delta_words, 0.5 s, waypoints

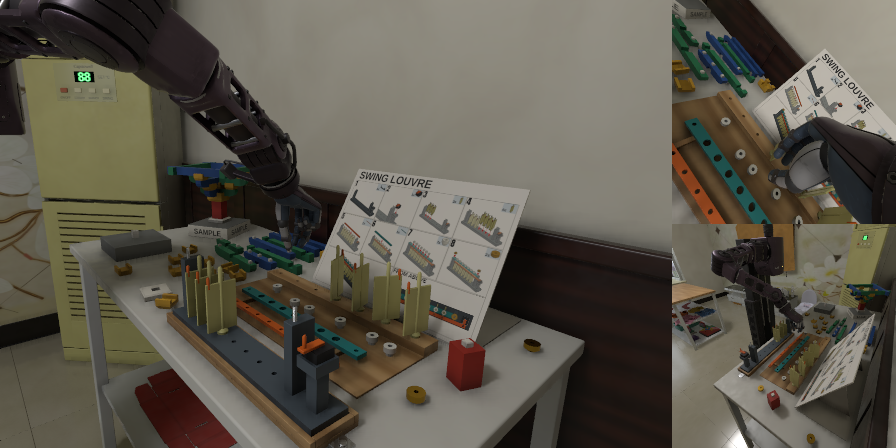R -72 203 706, -1 100 1, 54 0 84, 13, tips 13 26 105, 20 52 105, 5 52 105, -8 33 55, -18 33 50. Base. Camera 1143, 1 23 97, 100 -2 0

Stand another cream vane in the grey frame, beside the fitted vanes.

R right 64 up 3 away 50 tipnear 1 cw 49t499500500i500500500m500500500l500500500 B500500500
